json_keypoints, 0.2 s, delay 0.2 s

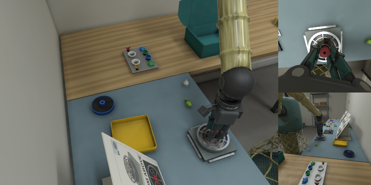R 559 9 76, 0 -1 -100, -9 -100 1, 27. Camera 806 409 696, 2 -69 -73, -100 0 -3
{"arm": {"points": [558.4, 9.6, 196.4, 560.9, 32.3, 76.3, 556.4, -14.4, 76.5]}}

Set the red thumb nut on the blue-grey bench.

{"arm": {"points": [557.5, 9.6, 208.2, 558.6, 26.2, 88.0, 557.0, -9.5, 88.4]}}
